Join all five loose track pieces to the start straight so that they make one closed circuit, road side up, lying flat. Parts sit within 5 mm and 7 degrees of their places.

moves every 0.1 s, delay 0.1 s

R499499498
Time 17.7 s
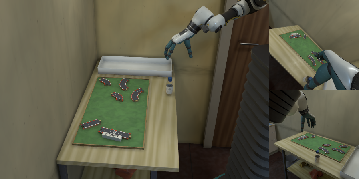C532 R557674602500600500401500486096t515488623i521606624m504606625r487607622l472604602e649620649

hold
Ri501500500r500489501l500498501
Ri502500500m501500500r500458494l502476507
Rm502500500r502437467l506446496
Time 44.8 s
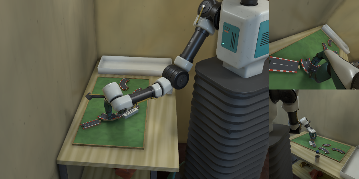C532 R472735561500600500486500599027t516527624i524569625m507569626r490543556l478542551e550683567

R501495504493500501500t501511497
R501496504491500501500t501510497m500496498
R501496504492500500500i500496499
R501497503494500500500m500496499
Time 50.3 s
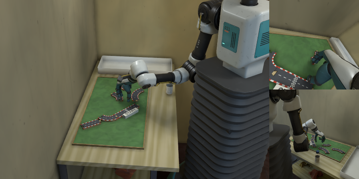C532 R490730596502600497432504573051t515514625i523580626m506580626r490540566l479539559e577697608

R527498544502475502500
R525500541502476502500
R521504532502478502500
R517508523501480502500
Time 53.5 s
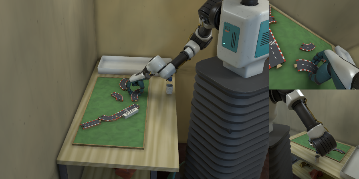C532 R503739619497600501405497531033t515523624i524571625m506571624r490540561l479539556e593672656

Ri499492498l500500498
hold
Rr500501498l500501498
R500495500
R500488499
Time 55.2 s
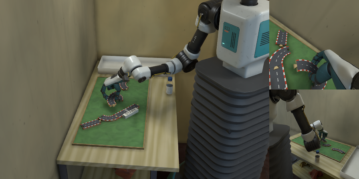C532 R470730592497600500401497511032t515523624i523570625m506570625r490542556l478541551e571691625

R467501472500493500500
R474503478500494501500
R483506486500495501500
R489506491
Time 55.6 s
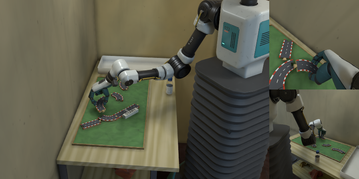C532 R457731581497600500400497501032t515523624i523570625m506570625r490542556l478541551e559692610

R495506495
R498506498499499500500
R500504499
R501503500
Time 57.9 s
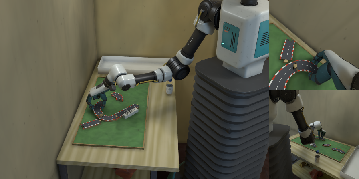C532 R455736579497600500400497500032t515523624i523570625m506570625r490542556l478541551e557692605

R501502500
R501502499
R501502499
R501502500
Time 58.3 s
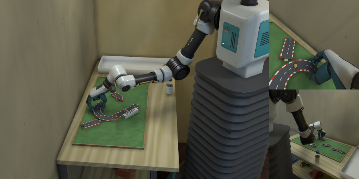C532 R455738580497600500400497500032t515523624i523570625m506570625r490542556l478541551e557692605

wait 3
Rt501511498i500495499m500495498
Rt500502500i500499500m500499500
Rt500498500i500502500m500502500
Rt500496500i500504500m500504500
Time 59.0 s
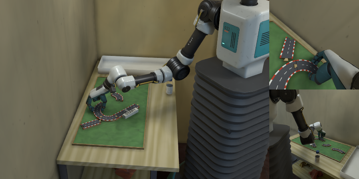C532 R455738580497600500400497500033t515523624i524570625m506571625r490542556l478541551e557692605

Rt500496500i500504500m500504500
Ri500502500
hold
hold
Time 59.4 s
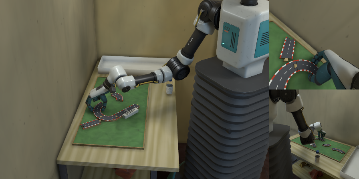C532 R455738580497600500400497500042t515519624i524574625m506575625r490542556l478541551e557692605

R502496499
R502490499t500498500
R501482499i500501500m500501500r500499502l500499501
R501474500t500499500i500502500r500497503l501497503
R501474500r500499506l501498505
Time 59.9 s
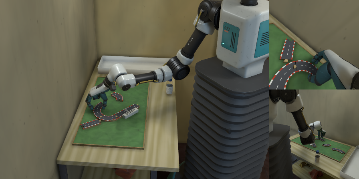C532 R455735579497600500400497500044t515517624i524575625m506576625r490541557l478541552e557692605

R501482500r500500504l500499503
Rr500499503l500500502
Rr500500502l500500502
Rr500500502
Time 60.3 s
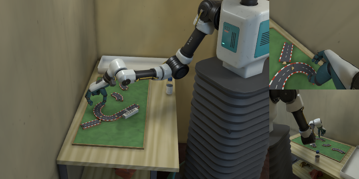C532 R455729580497600500400497500045t515517624i524576625m506576625r490539563l478539556e556691607

Rm500501500r500500502l501500502
Rr500500502l501500502 B493502497
Rr500500502 B479506491
Rl500500501 B464510484
B454513480
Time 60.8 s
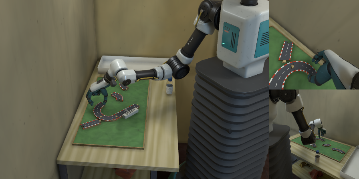C532 R458730582498600501400498501045t515517624i524576625m506577625r490540565l479539559e560691608

B452514479
B458513482
B473508488
B489503495
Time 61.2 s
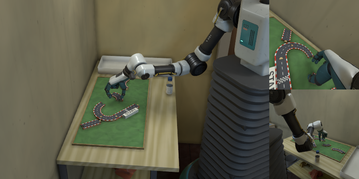C532 R481728596496600500400496507045t515517624i524576625m506577625r490540566l479539559e582691616

hold
hold
hold
hold
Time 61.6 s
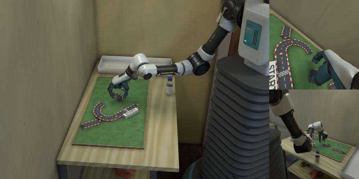C532 R481730598498600500400498507045t515517624i524576625m506577625r490540566l479539559e585691617

hold
hold
hold
hold
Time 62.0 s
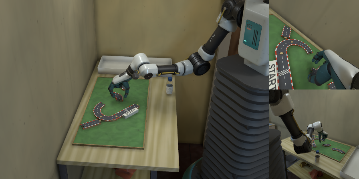C532 R483729598497600501400497507045t515517624i524576625m506577625r490540566l479539559e585691617

hold
hold
R501497505500493500500t500497500i500503500m500502500
R500497511500485500500m500503500
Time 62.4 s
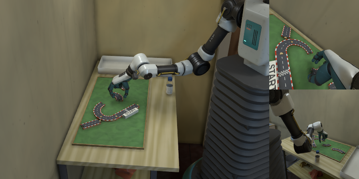C532 R482729598497600501400497507045t515517624i524576625m506577625r490540566l479539559e585691617

R498498519500477501500
R497499522500474501500
R497499524500472500500
R498499521500472500500
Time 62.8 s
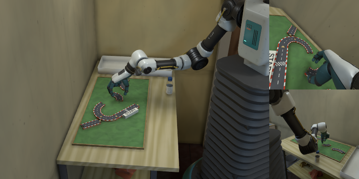C532 R481729604497600500402497482051t515514624i524579625m506580625r490540566l479539559e584688629

R498503517499474500500
R499507512499478501500
R499506507499485500500
R501503503
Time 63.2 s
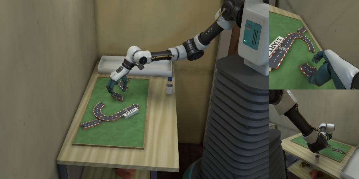C532 R480731611497600499413497450051t515514624i524579625m506580625r490540566l479539559e580681640

R501500500500498500500
hold
hold
hold
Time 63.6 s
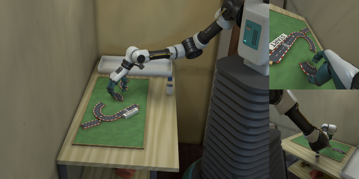C532 R480732612497600498417497444051t515514624i524579625m506580625r490540566l479539559e579680641

R502505500
R502512501t500502500
R502514500t501506500i500498500m500498500r500501499l500500499
R501511499t500505500i500496500m500496500r500501500l501500500
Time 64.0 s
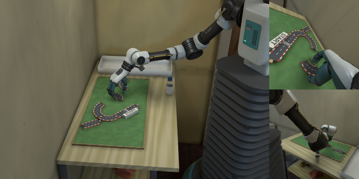C532 R480736612497600498417497445050t515515624i524579625m506580625r490540566l479539559e579680640

R501506499t500504500i500496500m500495500
R501503500t500508500i500490500m500490500r500500501l500500501
R501500500t500501500i500500501m500499500
Rt500508499i499498500m500498499r500500499l500501499
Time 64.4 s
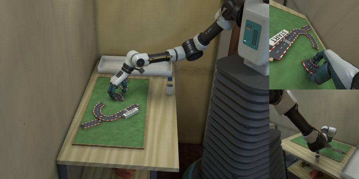C532 R480738612497600498417497445037t515520624i524572625m506572625r490541566l479539560e579681639

Rt501515497i499495499m500496498r500500497l501500497
Rt501519496i499492498m500493498l501500497
Rt501516496r500500497l501500497
R501498499t501517496i500491498m499491498r500500497
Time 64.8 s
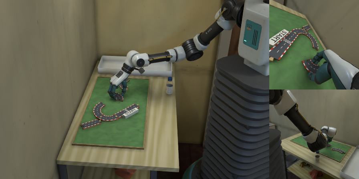C532 R480739612497600498417497445034t515524624i523572625m507573624r490540563l479539557e579681639

R501493499r500500497l501500498
R501485499r500500497l500500498
R505479498500502501500l500500498
R512478495500506501500r500501497l500501498
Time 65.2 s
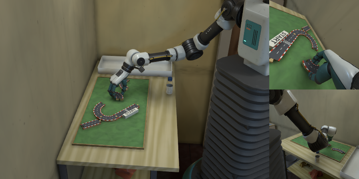C532 R480736612497600498417497445034t515524624i524572625m506572625r490540560l479539554e579681640

R526482489500513500500
R537485484500519500500
R548492479500524500500r499501498l500501499
R552497478500527500500
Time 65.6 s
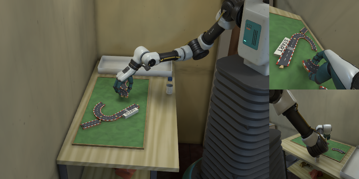C532 R490730608496600499408496461034t515524624i524572625m506572625r490541558l479540552e588682644

R547502480500527500500
R537504484500524500500t502517496r500502499l500501499
R524507489500517499500
R516508492500511499500
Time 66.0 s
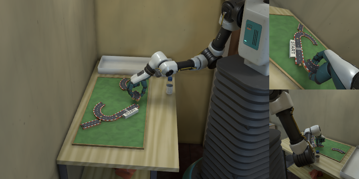C532 R507731602496600500400496493034t515524624i524572625m506572625r490543556l478542551e606691636

R508508496500506499500
R504507498
R501505499
R501503499
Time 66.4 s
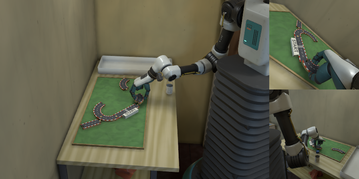C532 R510734600497600500400497501034t515524624i524572625m506572625r490543556l478542551e610694630

hold
hold
R500499499
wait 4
R500499499
hold
hold
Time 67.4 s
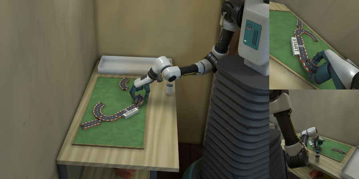C532 R510735600497600500400497500034t515524624i524572625m506572625r490543556l478542551e610694629

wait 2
R501500499501501501500
R501501499502501501500
R501502498
R501501499
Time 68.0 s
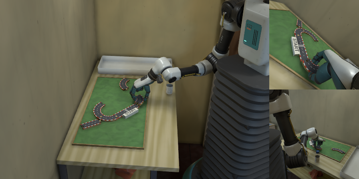C532 R510736600496600502400496501034t515524624i524572625m506572625r490543556l478542551e611695628

R501501499501500500500
R501502499
R500502499
R500502499
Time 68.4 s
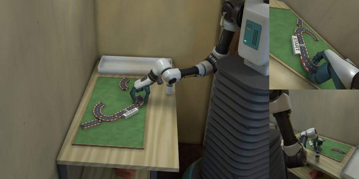C532 R510737600496600503400496501034t516524624i524572625m506572625r490543556l478542551e611695627

R500503500
R500503500
R501502500
hold
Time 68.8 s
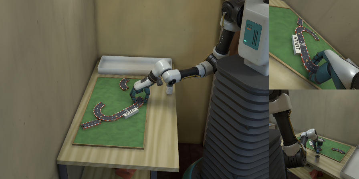C532 R510738600496600503400496501034t516523624i524572625m506572625r490543556l478542551e611695627

hold
Rt500509498i499496499m500496499
Rt500499500i500499500m500499500
Rt500498500i500502500m500502500
Rt500496500i500504500m500504500
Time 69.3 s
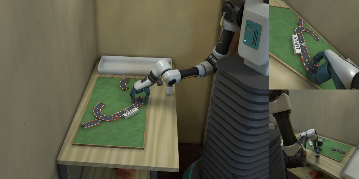C532 R510738600496600503400496501035t515523624i523573625m506573625r490543556l478542551e612695627

Rt500496500
Ri500502500
Ri500499500
Rt500497501i500499500
R500496499m500499500
R500489499t500496501
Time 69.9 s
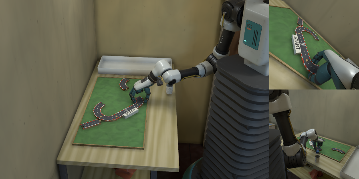C532 R510738600496600503400496501041t515520624i523576625m506577625r490543556l478542551e612695627

R499482501t500492500i500504500m500503500r500499502l500499501
R498478504499500500500t500495500r500498506l501498505
R495480511t500498500r500498504l500498504
R489484520r500498506l500500504
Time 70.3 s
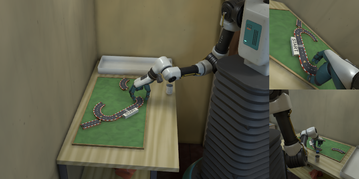C532 R510734601496600502400496501050t515514625i523579625m506578625r490542558l478541552e610694629

R484490531m500501500r500499505l500499504
R479495540l501499504
R477497546500501500500r500500502
R476498547r500500501
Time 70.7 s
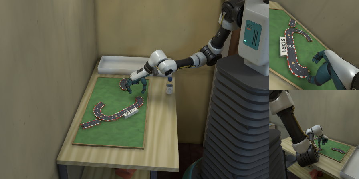C532 R504730611497600502400497501051t515514625i523579625m507580625r490540565l478539558e604688643

R475498548
R476498547
R476498546499501501500
R478499543
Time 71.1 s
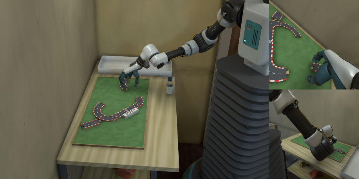C532 R494730630497600501400497502051t515514625i523579625m507580625r490540566l479539559e595676657

R481501537
R486505528
R491507518
R496506509
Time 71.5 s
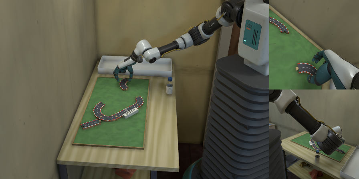C532 R486731644496600500400496503051t515514625i523579625m507580625r490540566l479539559e590669661

R498502503
hold
hold
hold
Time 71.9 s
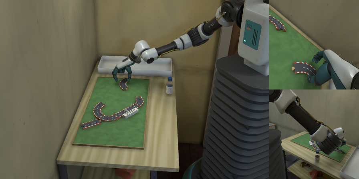C532 R484733647496600500400496503051t515514625i523579625m507580625r490540566l479539559e589670660

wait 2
R502505500
R502512500500501500500t500501500
R502514499t500506499i500498500m500498500r500500499
R500510499t500505500i500496500m500496500r500500501
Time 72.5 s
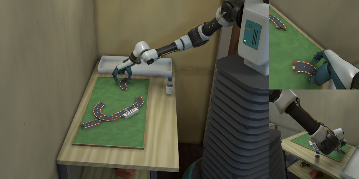C532 R484735647496600500400496503051t515514625i523579625m507580625r490540566l479539559e589672659

R500506499t500504500i500495500m500495500
R501503500t500508500i500490500m500490500r500500501
Rt500502500i500499500m500499500
Rt500509498i500498499m500497499r500500498l500500499
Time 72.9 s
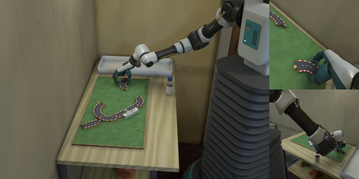C532 R484738647496600500400496504039t515520624i523573625m507574625r490540566l479539559e589674656

Rt501516497i500495499m500494498r500500497l501500497
R500500499t501519496i499492499m499491498r500500497
Ri499492499r500500497l501501497
R500499499t501517496i499491499m499491498r500500497
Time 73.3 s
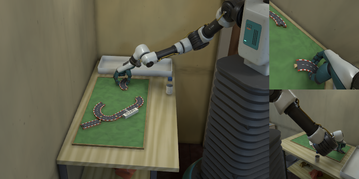C532 R484738647496600500400496504033t516524624i524571625m506572625r490540564l479539557e589674656

R501493499r500500497l500500498
R501486499r500500497l500500498
R501480498500503500500
R502478495500508500500r500501497l500501498
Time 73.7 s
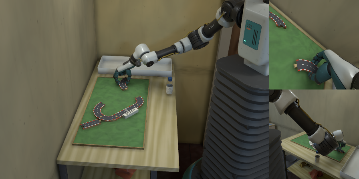C532 R484737647496600500400496504032t515524624i523571626m506571625r490540560l479540554e589673658

R503481488500516500500
R504485482500524500500
R505490475500532500500m500492497r499501499l500501499
R506495471500537500500
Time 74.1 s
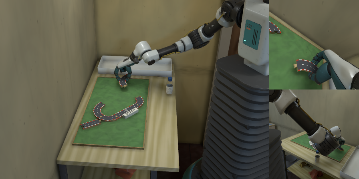C532 R485730643496600501403496522032t515524624i523571626m506571625r490541557l479541552e590674657

R506498468500539500500
R506499467500539500500r500501499
R507499467500539499500
R507499467500540499500
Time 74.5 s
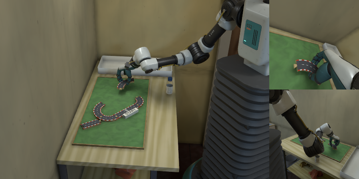C532 R488729632497600502425496566032t515524624i523571626m506571625r490542557l478541551e587686635

R507499470500539499500
R506499472501538500500
R505502478501534500500t501513496i500493498m500493498r500501499
R504505483500529500500t500506499i500496499m500496500
